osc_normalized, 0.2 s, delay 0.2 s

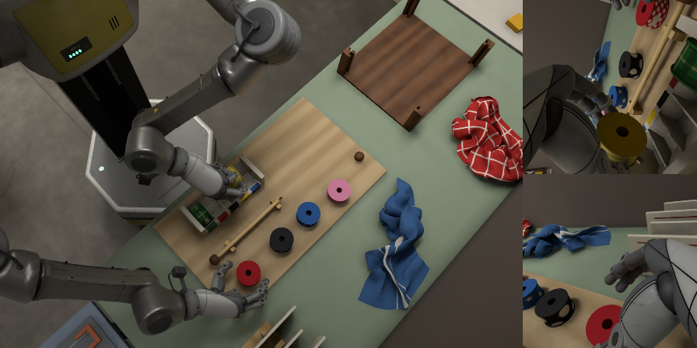R 736 -99 71, -19 74 -64, 97 25 -1, 78, tips 11 4 134, 26 98 136, 7 98 136, -11 43 71. L 548 28 118, 4 64 -76, -100 0 -5, 53, tips 13 -15 134, 26 -85 135, 6 -83 135, -11 -46 60. Base. Camera 849 -164 1093, -25 24 -94, 69 72 0

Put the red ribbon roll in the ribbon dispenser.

[-0.004, -0.001, -0.020, 0.000, 0.000, 0.000, -0.44, -0.001, 0.012, 0.000, 0.000, -0.013, 0.000, -0.003, -0.018, 0.000, 0.000, 0.000, 0.000, 0.001, 0.002, -0.011, 0.015, 0.002, 0.000, 0.26, 0.000, 0.006, 0.000, 0.000, 0.000, 0.000, 0.000, 0.000, 0.000, 0.000, 0.000, 0.000, 0.000, 0.000, 0.000]
